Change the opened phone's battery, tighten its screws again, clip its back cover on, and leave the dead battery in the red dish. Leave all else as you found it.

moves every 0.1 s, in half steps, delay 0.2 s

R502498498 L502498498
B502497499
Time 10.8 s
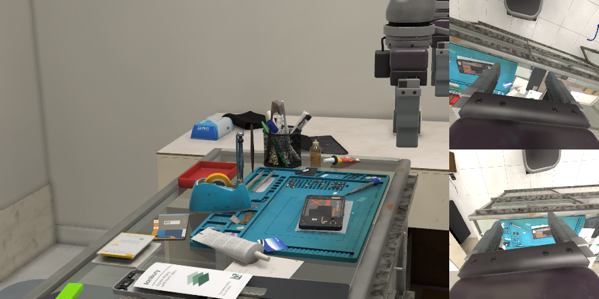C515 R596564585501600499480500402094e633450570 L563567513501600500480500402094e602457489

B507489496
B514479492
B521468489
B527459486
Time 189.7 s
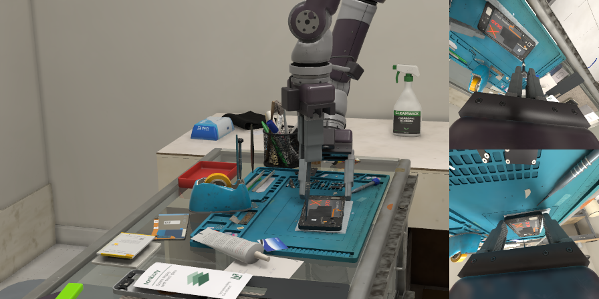C515 R544615588488580441598500480074e582507622 L534586555500600500497500400014e566467546

L494496495498614500500
L494498497500614500500
L494498497500614500500
L494498499500614502500
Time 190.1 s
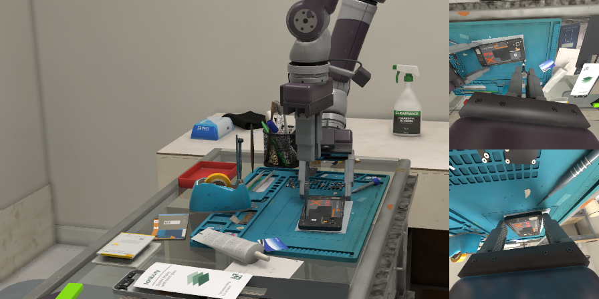C515 R544615588488580441598500480074e582507622 L532586554501600500432501427014e566468546

L492500501500614502500
L492500501500614500500
L494500501500616500500
L496500504500614502500
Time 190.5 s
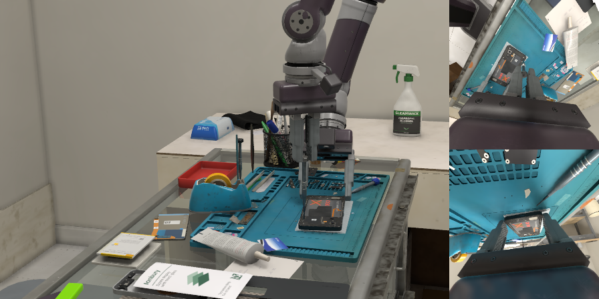C515 R544615588488580441598500480074e582507622 L530586554501600500400501501014e564468546

L497500506500614502500
L497498506500614502500
L497498508500614502500
L499498508500614500500
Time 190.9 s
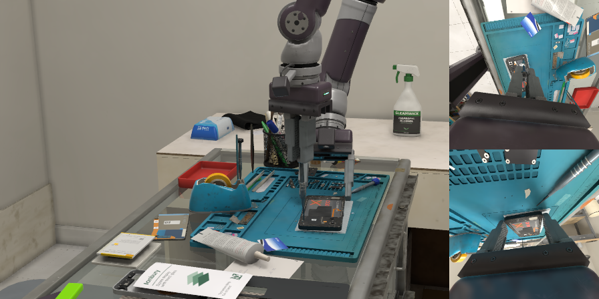C515 R544615588488580441598500480074e582507622 L529586555500600500434500575014e564469546

L501498508500608500500
L502498504500568500500
L504500502500526500500
L504502500
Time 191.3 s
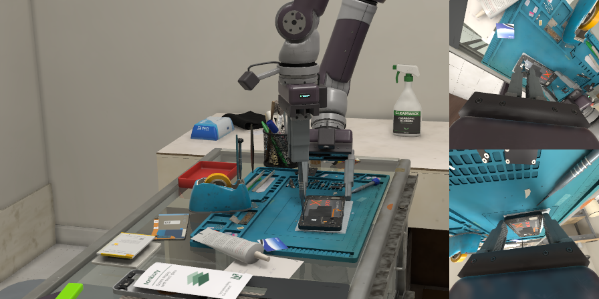C515 R544615588488580441598500480074e582507622 L529586556500600500499500600014e564469547

hold
hold
hold
L502502500
L502506500500502500500
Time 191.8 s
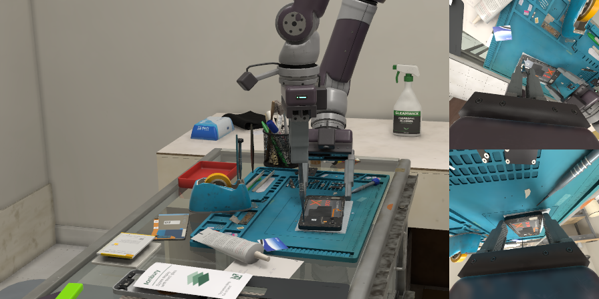C515 R544615588488580441598500480074e582507622 L529587556500600500499500600014e563470547

L502506500
L502504500
hold
hold
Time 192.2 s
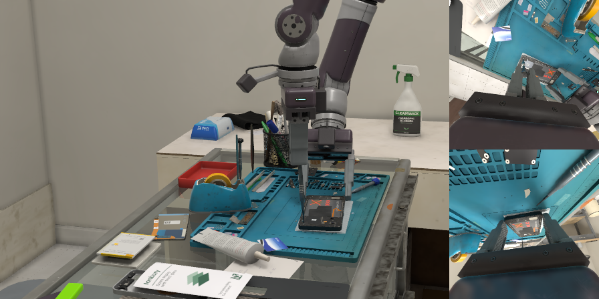C515 R544615588488580441598500480074e582507622 L529588556501600500500500600014e563470547

hold
L504504500500492500500
L504504496500454500500
L505504494500412500500
L505504492500390500500
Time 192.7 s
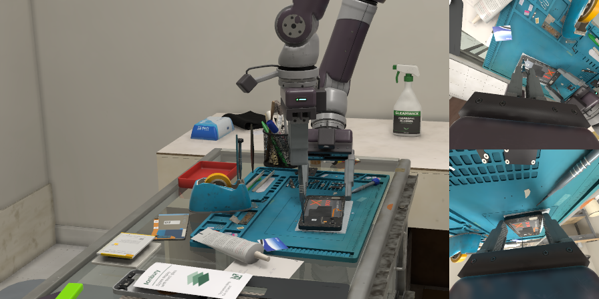C515 R544615588488580441598500480074e581507622 L529588556500600500487500599014e563470547

L507504493500384500500
L509502493500382500500
L509502495500384500500
L508504497500384498500
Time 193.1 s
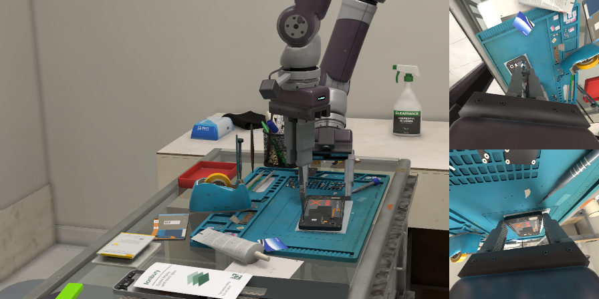C515 R544615588488580441598500480074e581507622 L529588555500600500420500559014e563470546

L510504497500382498500
L512502499500384500500
L512502501500386500500
L510502503500386498500
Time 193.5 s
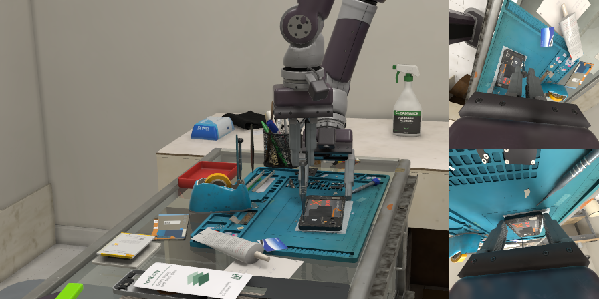C515 R544615588488580441598500480074e581507622 L531588554500600500402500480014e564469546

L510502505500386498500
L508502505500384500500
L507500507500386500500
L507500507502386500500
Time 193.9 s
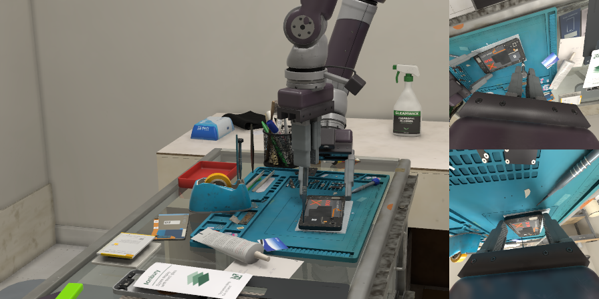C515 R544615588488580441598500480074e582507622 L532588555500600500449500414014e564469546

L505500509502386500500
L503500508500384500500
L501500508500394500500
L502500504500432500500
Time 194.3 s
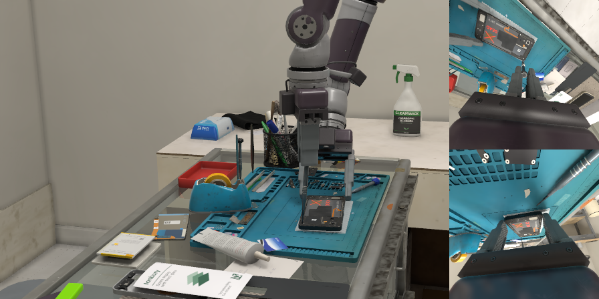C515 R544615588488580441598500480074e582507622 L533588556500600500529500404014e564469547

L502500502502474500500
hold
L504500500500500500500
hold
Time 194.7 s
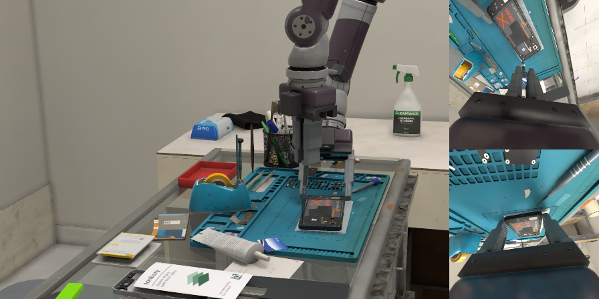C515 R544615588488580441598500480074e582507622 L532588557500600500556500417014e564469548

hold
L502498500
hold
L504498500
L506498499
L508498499
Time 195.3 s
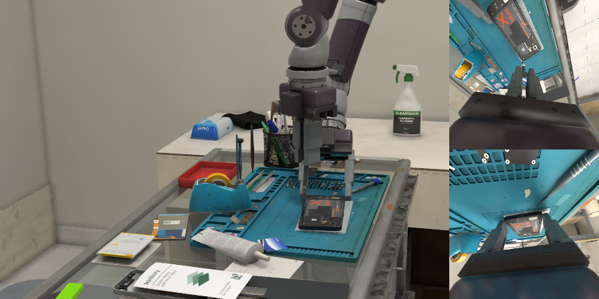C515 R544615588488580441598500480074e582507622 L532588557500600500556500417014e564469548

L510498499
L510496499
L508494499
L506494499
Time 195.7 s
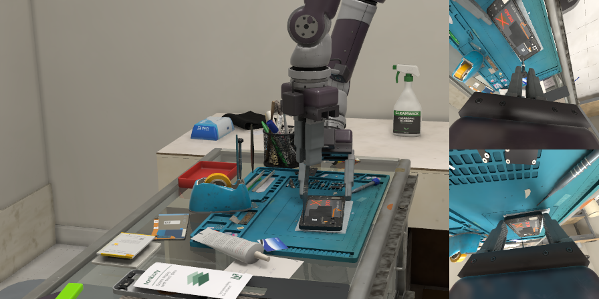C515 R544615588488580441598500480074e582507622 L534588557500600500556500417014e565469548

L504494500
L504496500
hold
hold
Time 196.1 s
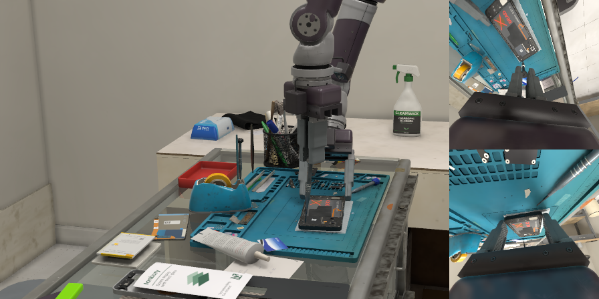C515 R544615588488580441598500480074e582507622 L534587556500600500556500417014e566468547

L502498500
L502498500500508500500
L502494496500546500500
L503492490500588500500
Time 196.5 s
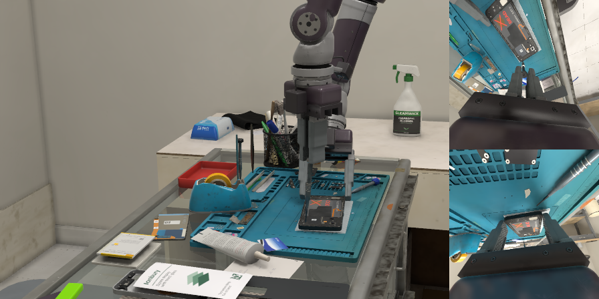C515 R544615588488580441598500480074e582507622 L534587556500600500554500416014e566468547

L503492488500610500500
L501494488500612500500
L497496490498612500500
L493496491498614502500
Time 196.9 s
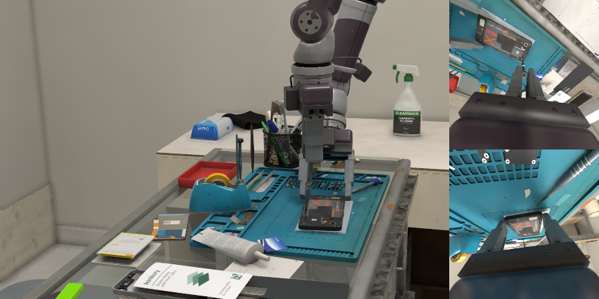C515 R544615588488580441598500480074e582507622 L534586554501600501477501403014e566467546

L491498493500614502500
L490498495500614500500
L490500497500614500500
L488500499500614502500
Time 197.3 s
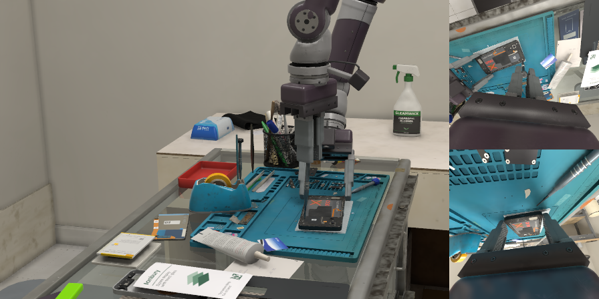C515 R544615588488580441598500480074e582507622 L532586553501600500418501442014e565468545

L490500501500614502500
L489500505500614502500
L491500507500614502500
L493498509500614502500
